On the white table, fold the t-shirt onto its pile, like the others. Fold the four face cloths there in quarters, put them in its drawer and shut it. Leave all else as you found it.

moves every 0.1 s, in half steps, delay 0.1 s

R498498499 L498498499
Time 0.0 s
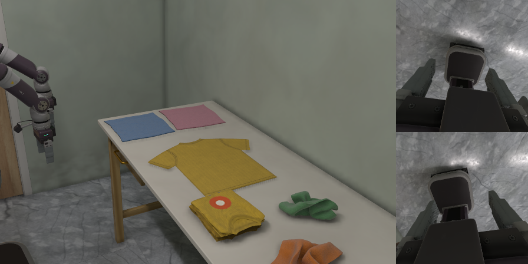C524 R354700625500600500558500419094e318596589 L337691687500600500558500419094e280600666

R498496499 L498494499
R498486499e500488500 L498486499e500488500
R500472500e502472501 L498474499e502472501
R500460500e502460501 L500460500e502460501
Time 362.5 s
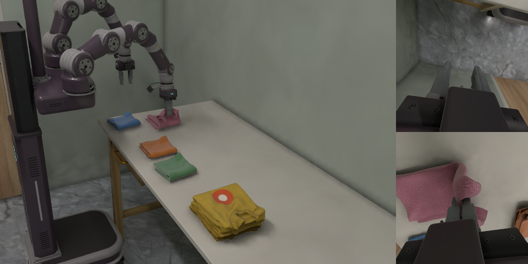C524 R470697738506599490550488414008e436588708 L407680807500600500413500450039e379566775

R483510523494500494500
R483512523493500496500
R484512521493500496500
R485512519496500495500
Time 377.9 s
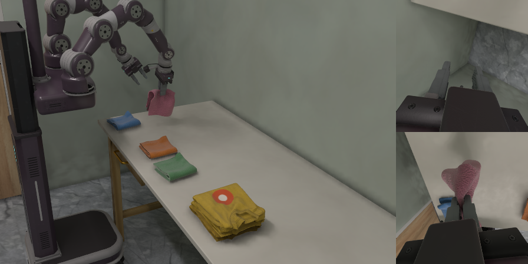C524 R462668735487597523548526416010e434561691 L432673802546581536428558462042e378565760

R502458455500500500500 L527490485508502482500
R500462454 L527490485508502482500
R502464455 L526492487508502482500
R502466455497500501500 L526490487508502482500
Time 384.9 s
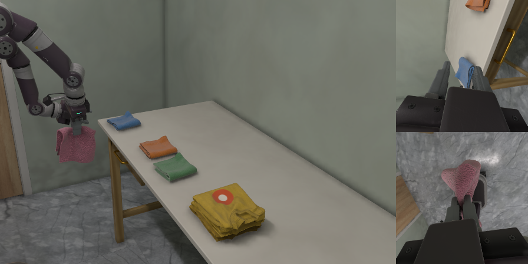C524 R398656589488597521548525416010e360552557 L387678682583534543471594483042e320593647

R496540498e500542500 L496540498e500542500
R498540499e500542500 L498538499e500542500
R500540500e500544500 L500538500e500542500
R499540502e500544500 L500540500e500542500
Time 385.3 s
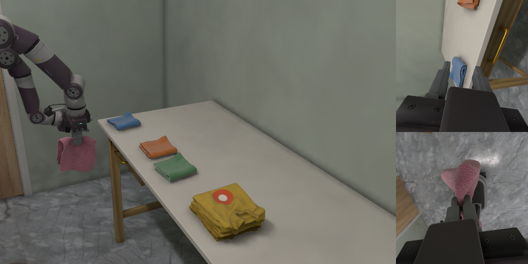C524 R398665589488597522548525416010e360561557 L387688681583534543471594483042e320602647

R497540501e500544500 L498542499e500544500
R498534499e496540498 L498534499e498538499
R498520499e495530497 L498520499e496524498
hold
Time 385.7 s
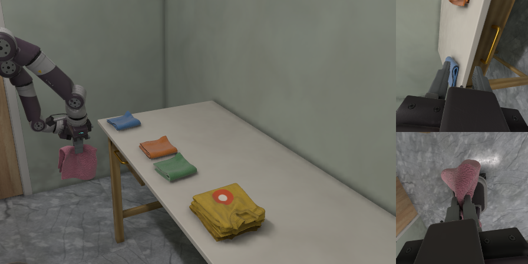C524 R398674589488597522548525416010e359571557 L387697682584534543471594483042e319612646

hold
hold
hold
hold
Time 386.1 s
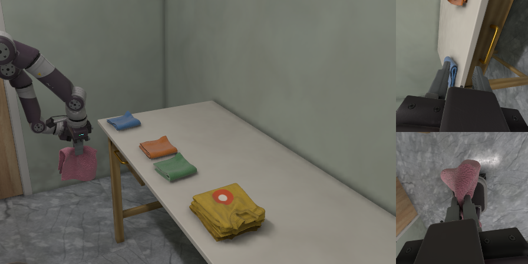C524 R398675589488597522548525416010e359571557 L387697682584534543471594483042e319612646

hold
hold
hold
hold
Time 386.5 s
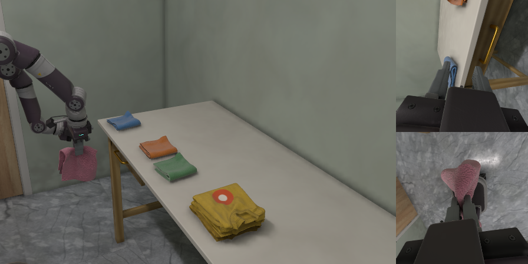C524 R398675589488597522548525416010e359571557 L387697682583534543471594483042e319612646

hold
hold
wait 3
L500512500
L503528499
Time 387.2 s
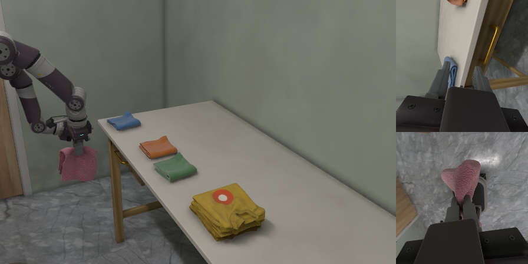C524 R398675589488597522548525416010e359571557 L387697682584534543471594483042e319612646

R498498499 L506540497
L508542498
L508546498502498501500
L510548499
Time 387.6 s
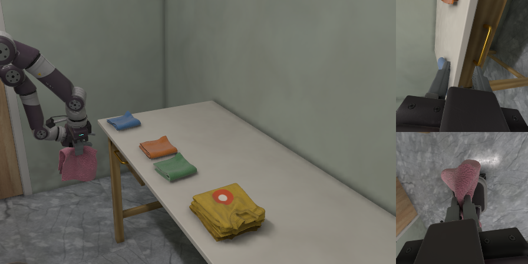C524 R398675589488597522548525416010e359571557 L389706682583534543471594483042e323619647

L513548501
L517548502
L521546507
L525544509
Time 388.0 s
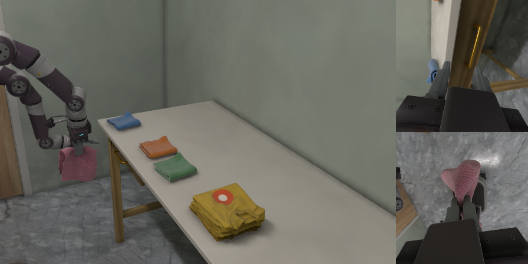C524 R398675589488597522548525416010e358571557 L393718682583534544471594483042e328632648

L528540511502498501500
L530538512
L529534514
L527532513
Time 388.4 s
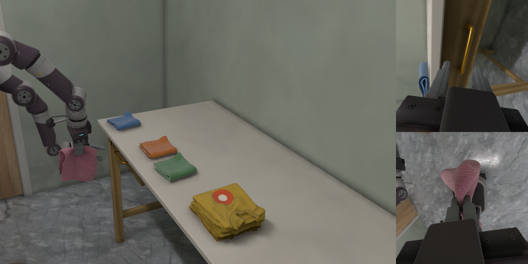C524 R398675589488597522548525416010e358571557 L399726685583534545471594484042e330640649

L525528512
L522522510
L512510507
L502502501
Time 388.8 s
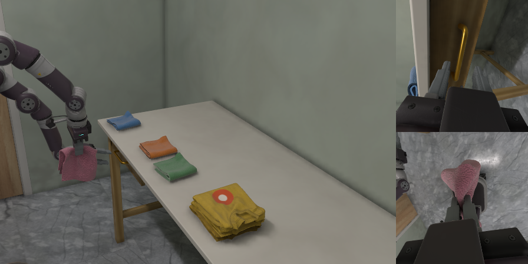C524 R398675589488597522548525416010e358571557 L405732687583534545470594483042e332648650

L498498499
hold
L502498501
L511502506
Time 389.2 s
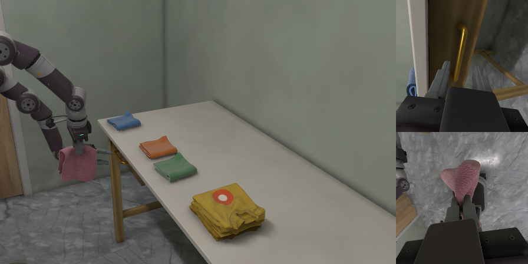C524 R398675589488597522548525416010e358571557 L405732687583534545470594483042e333648650

L519506511500500500496
L522506514
L524506515500500500497
L525506514
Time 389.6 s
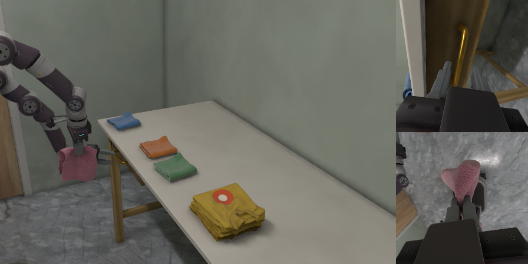C524 R398675589488597522548525416010e358571557 L410734690583534545470594483035e334652651

L523506513500500500497
L525506514
L525506514500500500497
L525506514
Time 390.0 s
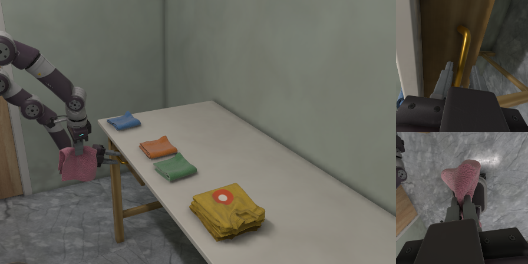C524 R398675589488597522548525416010e358571557 L415735693583534545470594483029e335655652

L521506512
L512504507
hold
hold
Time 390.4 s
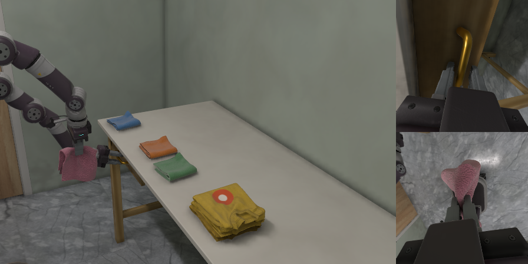C524 R398675589488597522548525416010e358571557 L419737695583534545470594483029e336660652

L498496499500500500470
hold
hold
hold
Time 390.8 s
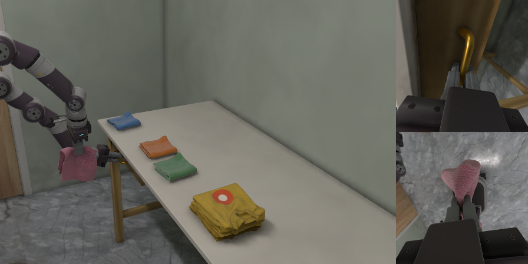C524 R398675589488597522548525416010e359571557 L418736695583534545471594484011e336659652

hold
hold
hold
L493500496
L484498491
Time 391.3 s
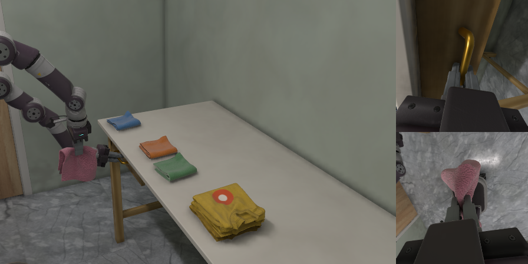C524 R398675589488597522548525416010e359571557 L418736695583534545471594483012e336659652

L475498486
L470498484
L467498482
L463498480
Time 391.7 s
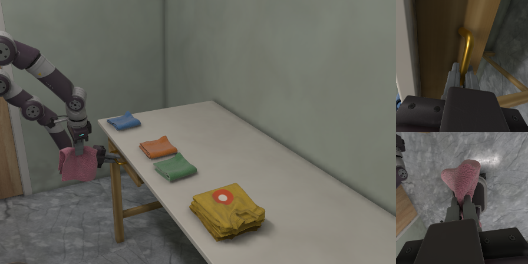C524 R398675589488597521548525416010e358571557 L414736692582534545470594483012e335657652

L460498478
L458498477
L456498476
L456498476
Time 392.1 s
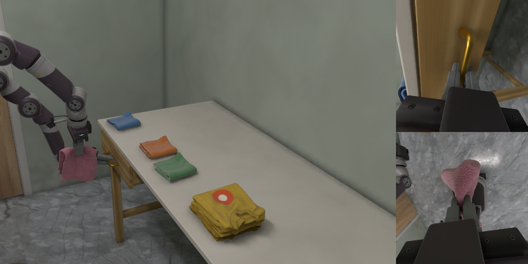C524 R398675589488597521548525416010e358571557 L404736687582534545470594483012e333652650

L454498475
L453496474
L453496474
L453496474
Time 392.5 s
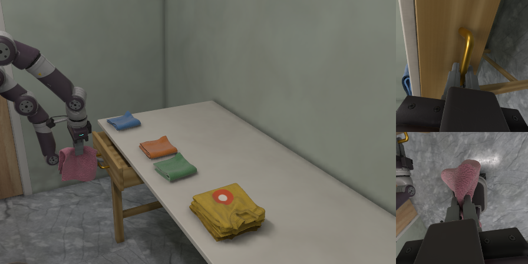C524 R398675589488597521548525416010e358571557 L395736682582534545470594483011e331650648

L453496474
L454496475
L456496476
L458496477
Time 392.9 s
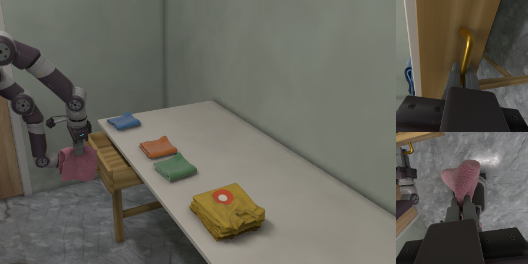C524 R398675589488597521548525416010e358571557 L386736677582534545470594483011e328648647

L460496478
L463496480
L467496482
L470496484
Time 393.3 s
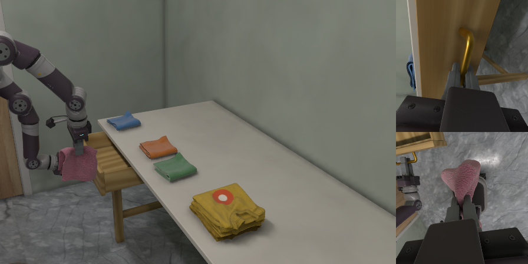C524 R398675589488597521548525416010e358571557 L378736673582534545470594483011e327648645

L474496486e487500491
L479496488
L486496492
hold
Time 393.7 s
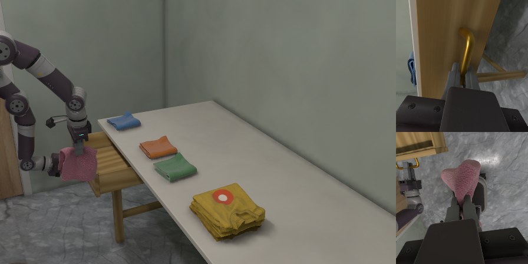C524 R398675589488597521548525416010e359571557 L373736670582534545470594483011e324648643

hold
hold
L491496495
L486496492e505500498
L481496489e507500499
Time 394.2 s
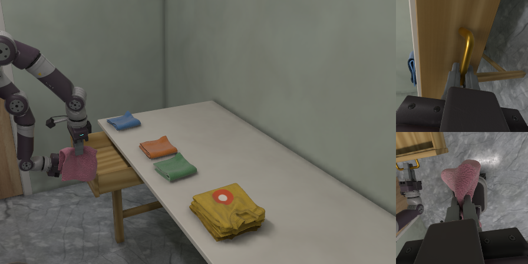C524 R398675589488597521548525416010e359571557 L372736669582534545470594483011e325648643

L479496488e505500498
Re504502502 L475496486e502500496
L472496485
L470496484
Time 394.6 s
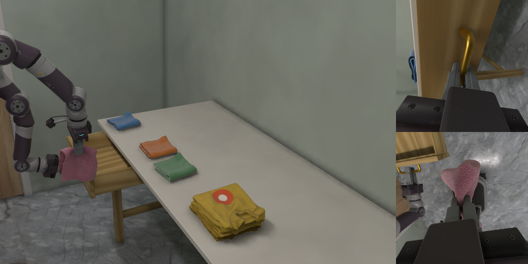C524 R398675589488597521548525416010e359571557 L367736667582534545470594483011e325648643

L470496484e506504497
L472496485e508504498
L474496486
L474496486
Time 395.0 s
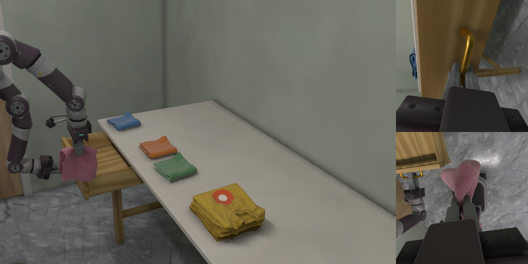C524 R398675589488597521548525416010e359571557 L362736664582534545470594483011e326649642

L475496486
L479496488
L484496491
L489496494e507504499
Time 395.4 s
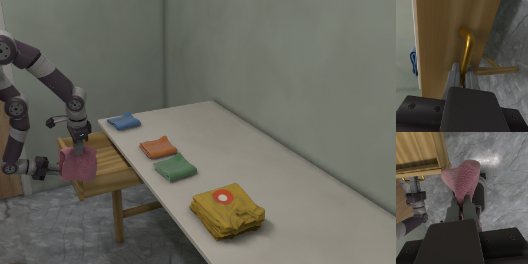C524 R398675589488597521548525416010e359571557 L358736662582534545470594483011e325650641

hold
hold
hold
L498496499500500500524
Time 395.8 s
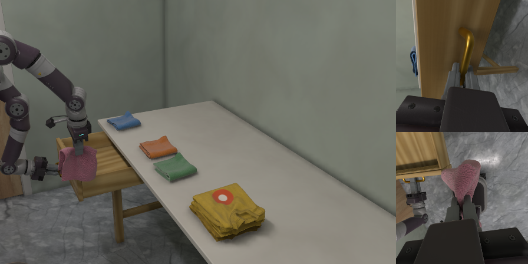C524 R398675589488597522548525416010e359571557 L358736662582534545470594483011e326650641

hold
L496498498
hold
L495498497498500504500
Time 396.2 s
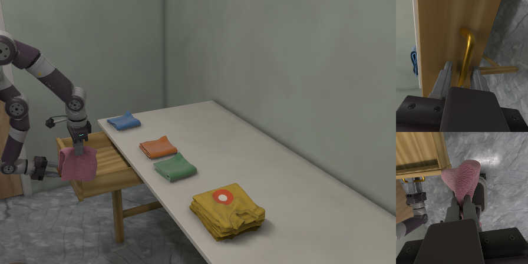C524 R398675589488597522548525416010e359571557 L357736661582534545470594483035e326650641

L488494493493500512500
L481490489490500518500
L479486488488500521500
L481484489486500522500
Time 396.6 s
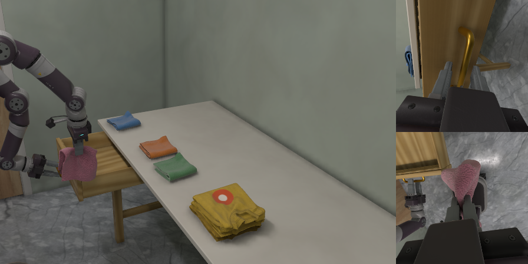C524 R398675589488597522548525416010e359571557 L355735660579544543461590479035e326645641

L483482493483500523500
L485478494479498522503
L487472495476496523500
L489468499474496522500
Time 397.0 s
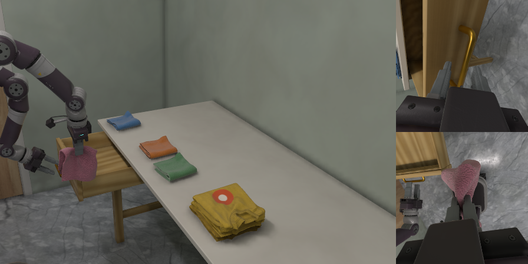C524 R398675589488597522548525416010e359571557 L351731658569562537448578467038e327631643

L491466500474494522500
L494464503476488519500
L494462506479484518500
L498464508480482516500
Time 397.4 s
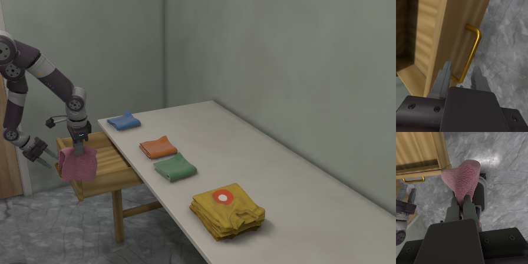C524 R398675589488597521548525416010e359571557 L349724658557577528440563450038e325613646

L500462509480482516500
L500462512480480516503
L501462514481478514500
L500462516483474511500
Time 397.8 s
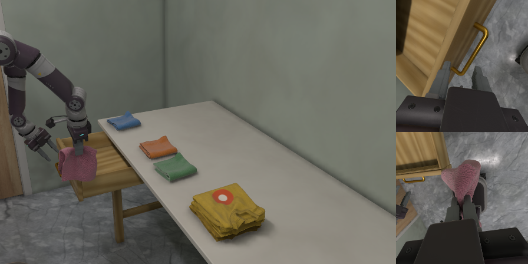C524 R398675589488597522548525416010e359571557 L349715661542588523443545432041e320595646

L502462517484472509500
L502464517484472509500
L506462519484472509500
L506464522484472509500
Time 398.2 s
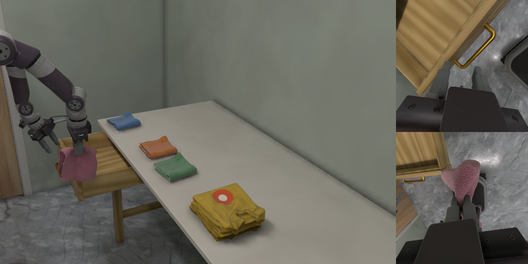C524 R398675589488597522548525416010e359571557 L350707665532593519455532417041e316587645

L507466524484470509500
L507468524484470507500e483482502
Re496502498 L509470525487472507500e480492498
L508472527490472506503e486494501
